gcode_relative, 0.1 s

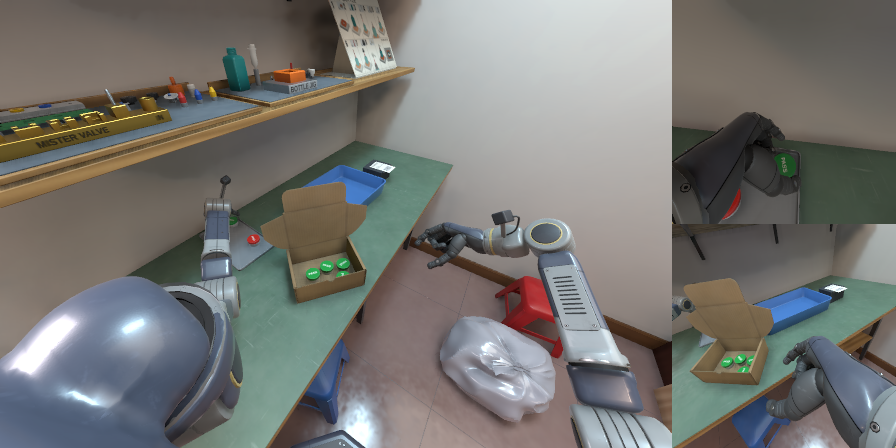R 567 55 189, -45 55 -70, 78 63 0, 41, tips 15 8 124, 15 85 126, 7 43 75, -10 40 66, -21 39 60. L 496 790 71, 63 20 -75, 31 -95 0, 40, tips 14 -9 124, 15 -85 126, 6 -43 74, -10 -40 66, -21 -39 59. Base. Head 31 40. Camera 107 47 627, 65 40 -65, 52 -85 0

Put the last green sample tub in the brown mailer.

T1 G91 G1 X0.0 Y0.0 Z0.0 A0.0 B0.0 C0.0 S41.2
T2 G91 G1 X0.4 Y1.0 Z0.2 A0.0 B-0.3 C0.0 S40.8
